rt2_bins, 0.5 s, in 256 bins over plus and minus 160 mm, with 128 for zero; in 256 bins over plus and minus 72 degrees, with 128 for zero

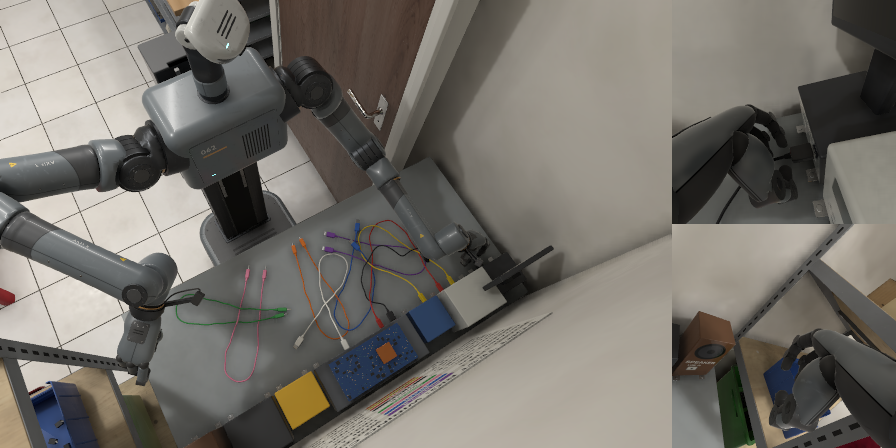R 447 -396 332, 12 -30 -95, 69 -66 29, 16, tips 17 24 108, 26 69 109, 6 44 75, -13 40 67. L 621 510 33, 37 -1 -93, 19 -98 9, 13, tips 17 -26 108, 26 -67 109, 6 -44 74, -13 -40 66. Base. Camera 674 -149 1342, -26 25 -93, 53 84 7

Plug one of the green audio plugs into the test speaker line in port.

0 127 146 113 133 128 131 233 128 134 126 127 121 125 128 128 127 128 128 128 125 124 150 128 128 128 221 128 128 128 128 128 128 128 128 128 128 128 128 128 128 128
